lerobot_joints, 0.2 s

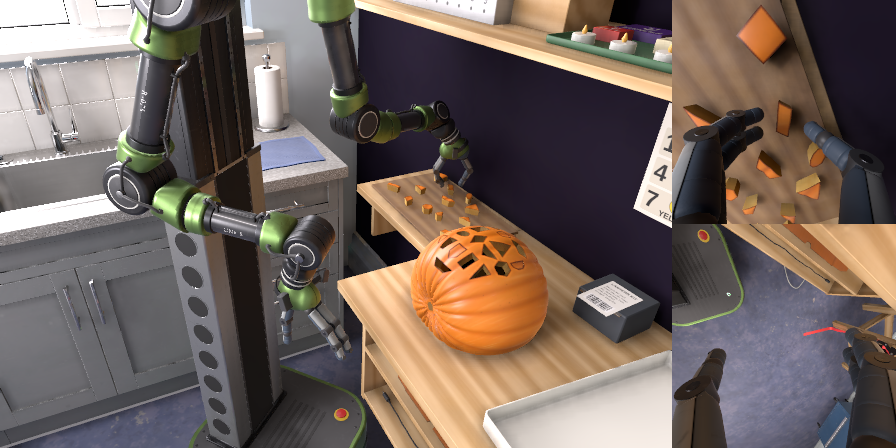R joints -7 -31 117 5 -107 16, 257 -203 67, 31 -6 -95, 94 -14 31, 126, tips 0 -75 146, 12 74 147, -12 74 147. L joints 69 8 77 35 -60 118, 302 650 51, 2 4 -100, 94 33 3, 44, tips 0 31 146, 12 -30 147, -12 -30 146. Torso joints 815. Base. Camera 626 -830 778, -39 76 -52, 90 45 -1
{"right_j1.pos": -6.8, "right_j2.pos": -31.2, "right_j3.pos": 116.5, "right_j4.pos": 5.2, "right_j5.pos": -106.6, "right_j6.pos": 16.2, "right_grip.pos": 100, "right_thumb_x.pos": 0.0, "right_thumb_y.pos": -74.9, "right_thumb_z.pos": 145.6, "right_index_x.pos": 11.5, "right_index_y.pos": 73.7, "right_index_z.pos": 146.7, "right_middle_x.pos": -11.5, "right_middle_y.pos": 73.7, "right_middle_z.pos": 146.7, "left_j1.pos": 69.4, "left_j2.pos": 7.6, "left_j3.pos": 77.2, "left_j4.pos": 35.5, "left_j5.pos": -59.5, "left_j6.pos": 117.6, "left_grip.pos": 35, "left_thumb_x.pos": 0.0, "left_thumb_y.pos": 31.0, "left_thumb_z.pos": 145.6, "left_index_x.pos": 11.5, "left_index_y.pos": -30.1, "left_index_z.pos": 146.6, "left_middle_x.pos": -11.5, "left_middle_y.pos": -30.2, "left_middle_z.pos": 146.4, "t1.pos": 814.9, "forward.pos": 0.0, "left.pos": 0.0, "turn_left.pos": 0.0}

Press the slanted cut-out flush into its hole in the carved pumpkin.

{"right_j1.pos": -6.7, "right_j2.pos": -31.2, "right_j3.pos": 116.5, "right_j4.pos": 5.2, "right_j5.pos": -106.6, "right_j6.pos": 16.2, "right_grip.pos": 100, "right_thumb_x.pos": 0.0, "right_thumb_y.pos": -74.8, "right_thumb_z.pos": 145.6, "right_index_x.pos": 11.5, "right_index_y.pos": 73.6, "right_index_z.pos": 146.8, "right_middle_x.pos": -11.5, "right_middle_y.pos": 73.6, "right_middle_z.pos": 146.8, "left_j1.pos": 69.3, "left_j2.pos": 8.1, "left_j3.pos": 74.3, "left_j4.pos": 36.3, "left_j5.pos": -57.4, "left_j6.pos": 115.9, "left_grip.pos": 28, "left_thumb_x.pos": 0.0, "left_thumb_y.pos": 26.0, "left_thumb_z.pos": 145.6, "left_index_x.pos": 11.5, "left_index_y.pos": -25.0, "left_index_z.pos": 146.6, "left_middle_x.pos": -11.5, "left_middle_y.pos": -25.1, "left_middle_z.pos": 146.4, "t1.pos": 814.9, "forward.pos": 0.1, "left.pos": 0.1, "turn_left.pos": 0.0}
